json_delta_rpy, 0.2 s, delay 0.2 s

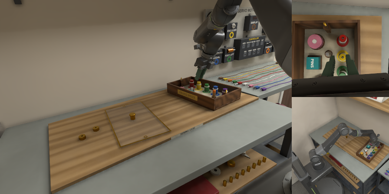R 738 -303 99, 36 7 -93, 18 -98 0, 27. Base. Camera 27 353 381, 85 -37 -38, -44 -90 -9

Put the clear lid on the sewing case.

{"arm": {"position": {"x": -8.7, "y": 45.1, "z": 2.7}, "rotation": {"roll": -0.3, "pitch": 2.1, "yaw": 0.0}, "grip": 0.36}}
